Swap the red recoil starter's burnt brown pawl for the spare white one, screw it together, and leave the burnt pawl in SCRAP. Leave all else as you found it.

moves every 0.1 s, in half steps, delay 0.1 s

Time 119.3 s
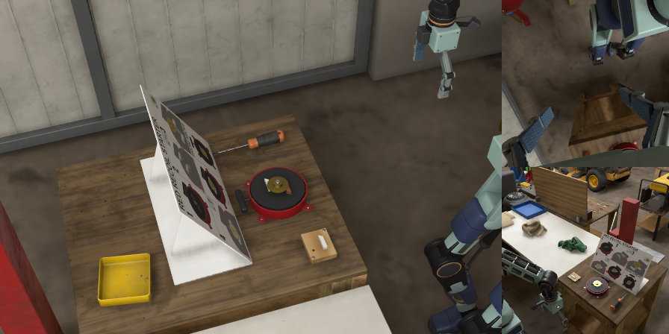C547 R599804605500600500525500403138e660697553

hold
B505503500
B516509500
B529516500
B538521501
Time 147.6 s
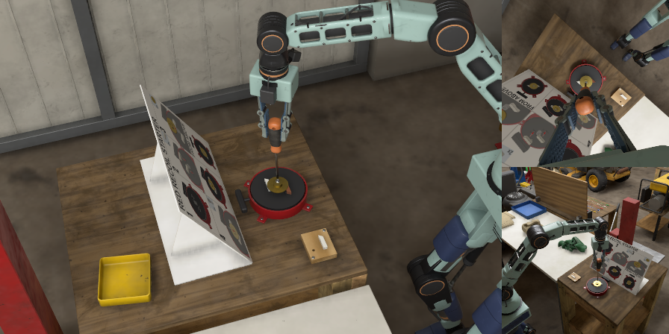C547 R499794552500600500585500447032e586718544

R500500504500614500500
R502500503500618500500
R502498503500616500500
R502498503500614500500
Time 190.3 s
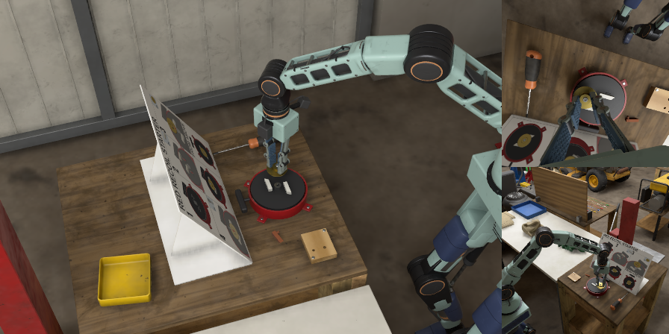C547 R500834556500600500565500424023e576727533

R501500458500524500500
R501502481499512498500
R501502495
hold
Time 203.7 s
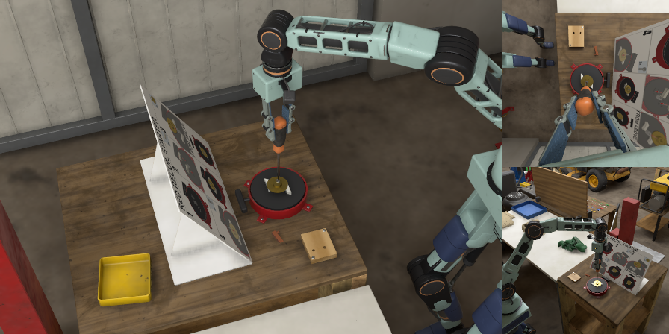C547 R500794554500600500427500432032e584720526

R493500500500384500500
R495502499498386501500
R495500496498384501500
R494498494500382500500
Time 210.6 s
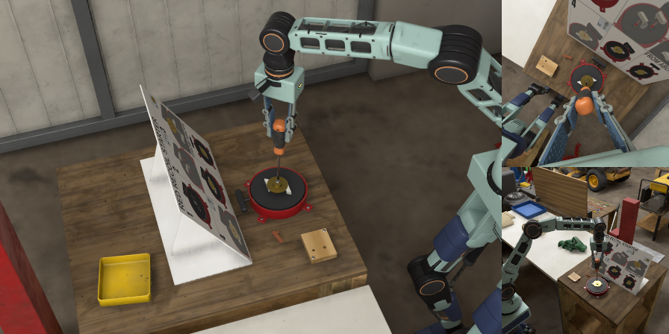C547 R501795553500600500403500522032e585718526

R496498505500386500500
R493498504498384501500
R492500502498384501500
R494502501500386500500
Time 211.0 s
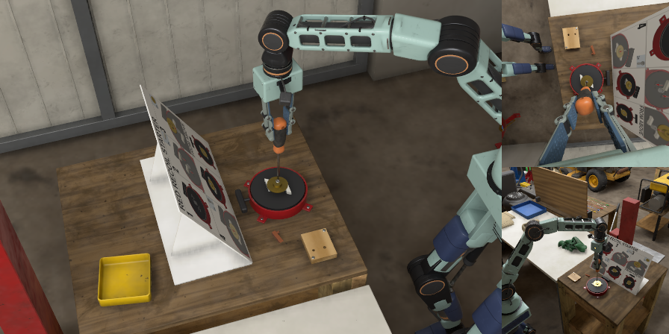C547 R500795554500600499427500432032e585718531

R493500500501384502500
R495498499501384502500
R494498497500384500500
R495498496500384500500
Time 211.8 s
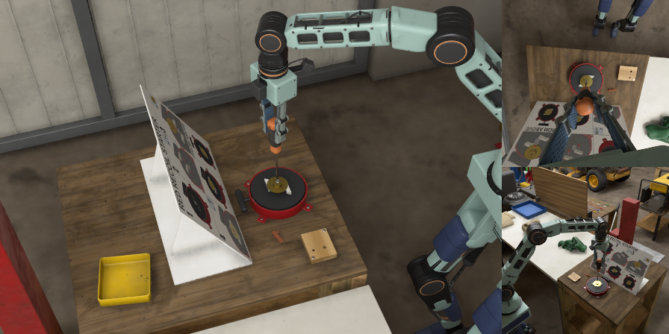C547 R498795552500600500574500432032e585718538

R503500494500382500500
R504498495500386500500
R504498495500386500500
R505500497500384500500
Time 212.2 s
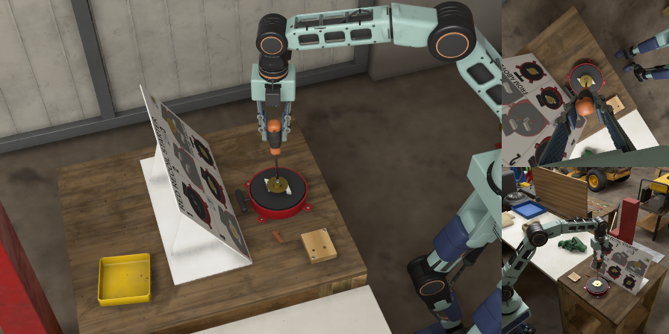C547 R498794551500600500599500514032e586718542

R507500496500384500500
R508498498500384500500
R507500500500390500500
R505500501499408498500
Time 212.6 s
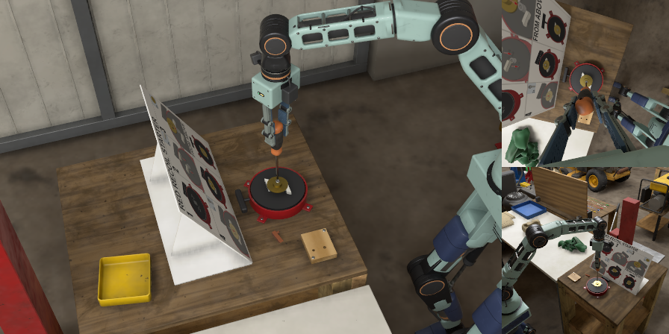C547 R500794550500600500552500585032e588717546

R503500501499436498500
R501500502500466500500
R500500500
R500500500500498500500
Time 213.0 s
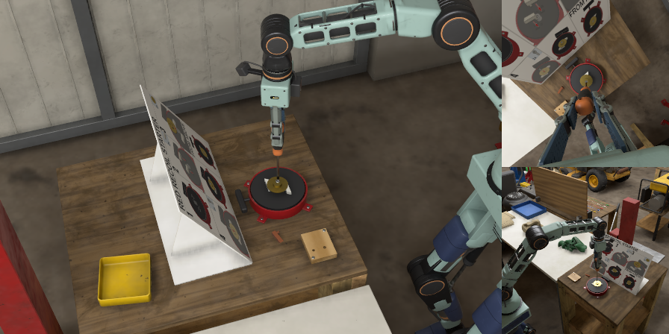C547 R501795550500600500514500599032e588717548

hold
hold
hold
R501502502
R501504502
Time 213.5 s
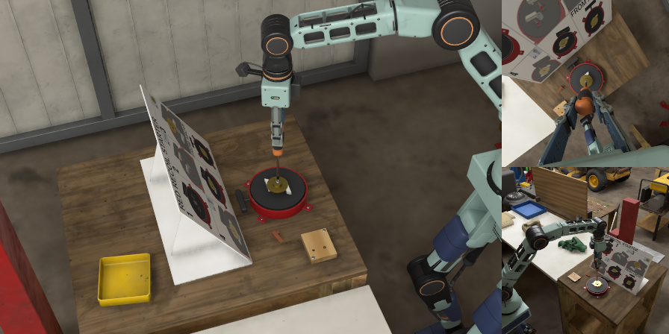C547 R501795550500600500514500599032e588717548

R501510502
R500514500500506500500
R497512499500538500500
R497506499500574500500
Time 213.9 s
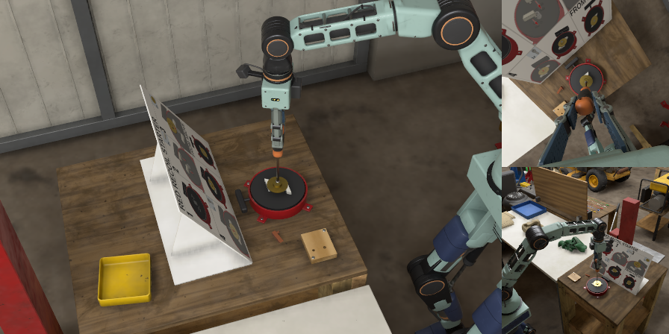C547 R501797550500600500519500598032e588717548

R495506499500598500500
R493506500502610499500
R493506500502614499500
R495506503500612500500
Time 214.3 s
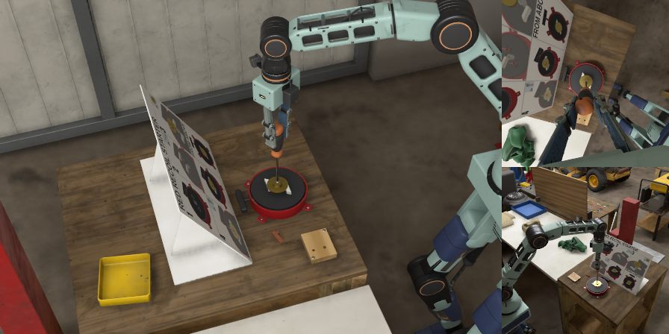C547 R499797550500600500581500559032e587718544

R496506505500614500500
R496508505502614499500
R498508504502614499500
R499506505502616499500
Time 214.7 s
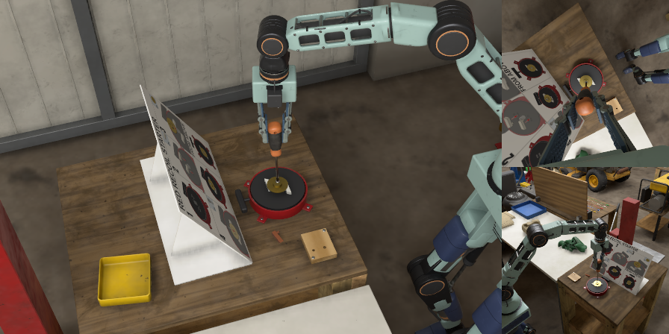C547 R498797551500600499598500478032e586718540

R499508505502616499500
R500508504502614499500
R502508503502614499500
R503508505502614499500
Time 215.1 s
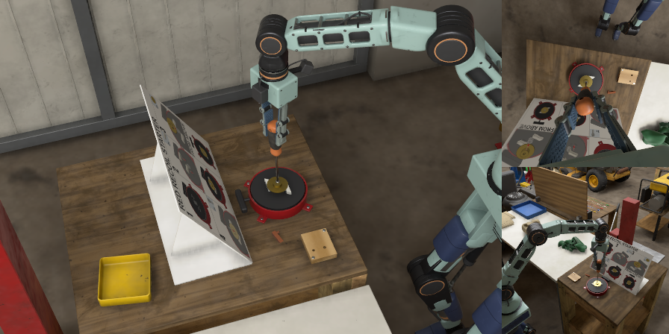C547 R499797553499600500547500412032e585718537

R505508504501616497500
R505508501500616500500
R507508500502616499500
R506508499501614497500
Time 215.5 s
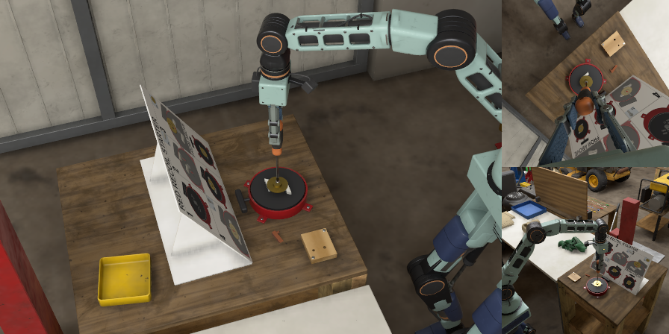C547 R500797554499600500463499407032e586718533

R505508497501614497500
R507508496499616498500e496504470
R506508494499614498500
R505508493501614497500
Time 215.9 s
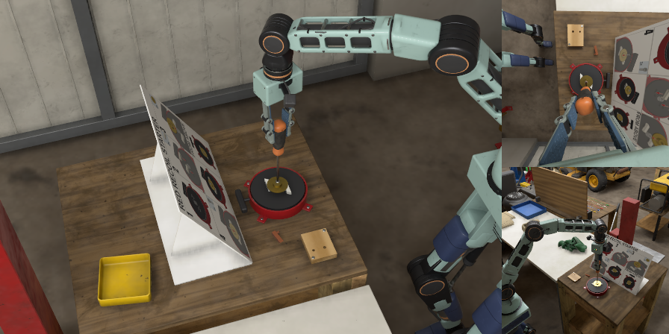C547 R501797554499600500406499467032e585718527

R502508492501614497500
R502508492499614498500
R502508492499616498500
R499508491499616498500
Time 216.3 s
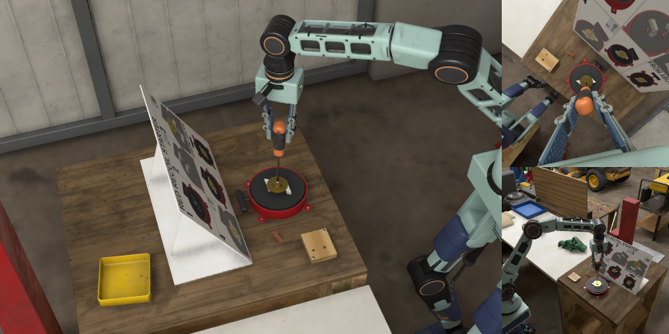C547 R501797552499600500420499559032e585719522

R498508489499614498500
R497508490499612498500
R496508493499604498500
R496506493499588498500
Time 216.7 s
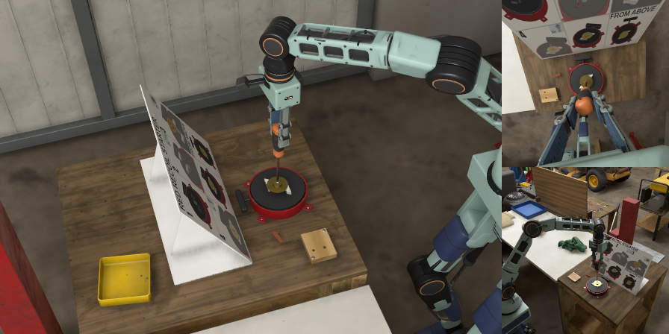C547 R501797551499600500481499598032e583722517

R497498495499552498500
R500488496499514498500
R503486498500466500500
R505492504498426501500
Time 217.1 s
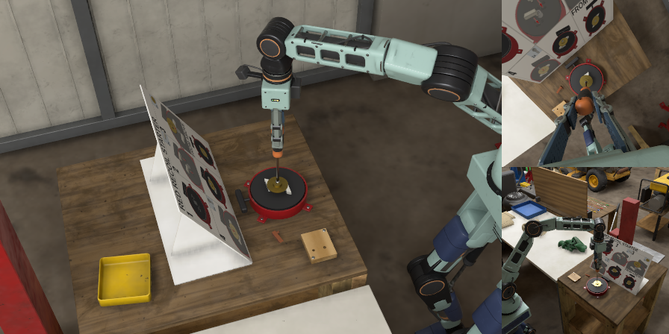C547 R501795550500600500508500600032e583723517

R503498505498400501500
R503500505500390500500
R503500505500388500500e506492518
R501498506500386500500
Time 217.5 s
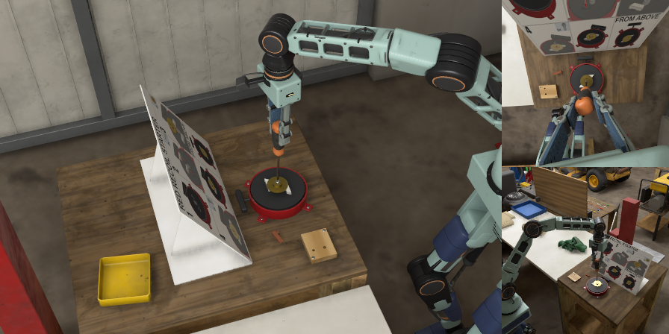C547 R502795552500600500429500570032e584720521

R499498505498384501500
R497498506498386501500
R497500506500386500500
R496500505500384500500
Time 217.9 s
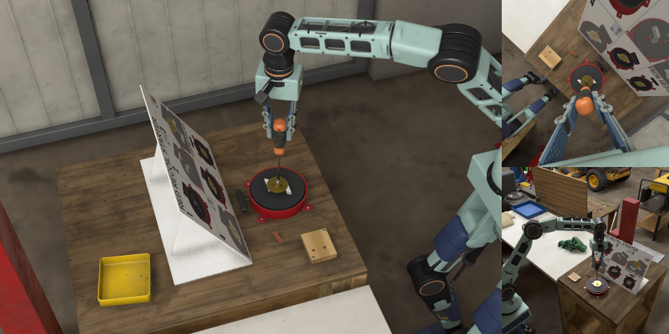C547 R501795553500600500400500502032e585719527

R495500503500382500500
R493498504499384503500
R494500501498384501500
R495500499500384500500
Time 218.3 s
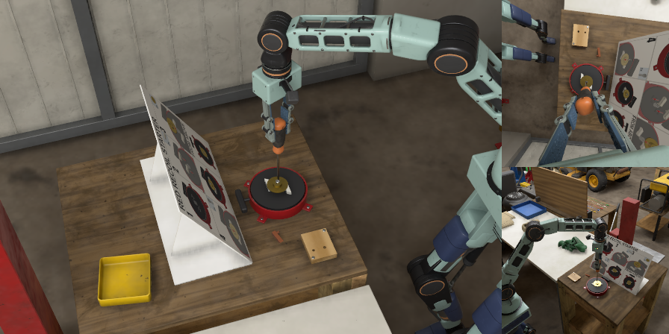C547 R500795554500600500436500424032e585718532

R495500499500386500500
R496498498500386500500
R496500498500386500500
R494500494500382500500
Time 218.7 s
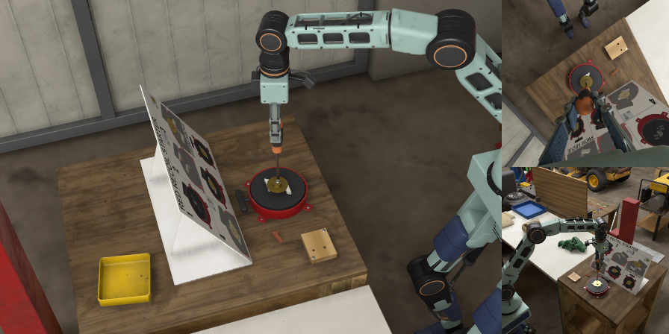C547 R499795553500600500517500401032e585718536

R496500493500384500500
R499500494500384500500
R501498495498386501500
R503498494498386501500
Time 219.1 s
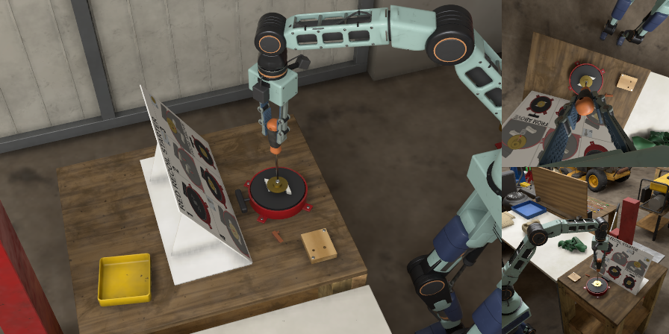C547 R498795552500600500592500461032e585718540

R504500495500386500500
R504500495500384500500
R505500497500384500500
R506498499500384500500
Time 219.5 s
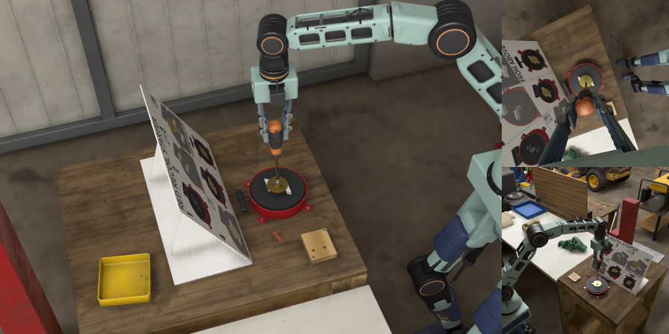C547 R499795551500600500594500535032e587717544

R506498499500382500500
R506500499500390500500e506496510
R504500500500410500500
R503500501500434500500
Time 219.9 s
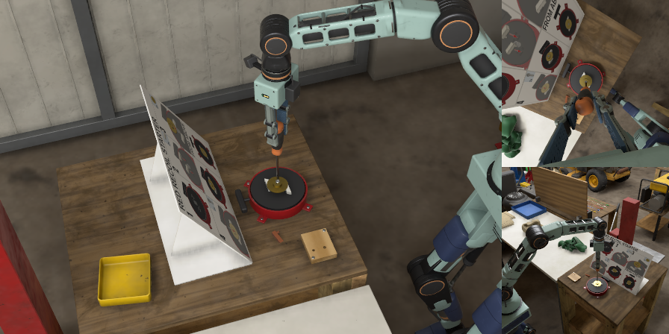C547 R500795550500600500536500593032e588717547

R501500502500464500500
hold
hold
R500502500500500500500
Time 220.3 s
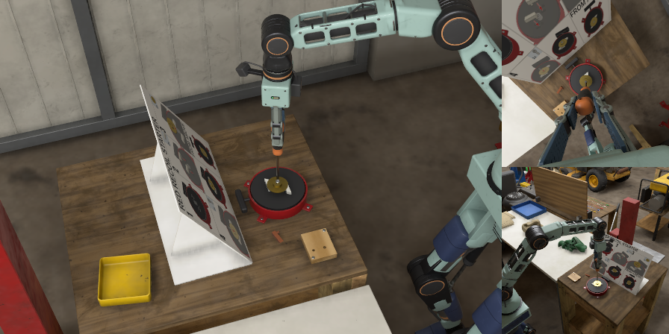C547 R501795550500600500514500599032e588717547

R500506500
R500512500
R500516500500506500500
R500512500500538500500
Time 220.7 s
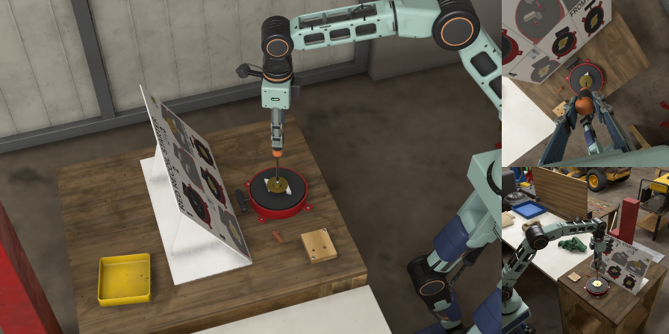C547 R500797550500600500516500599032e588717548

R497506499500574500500
R495506499500598500500
R495506499500610500500
R496506500500612500500
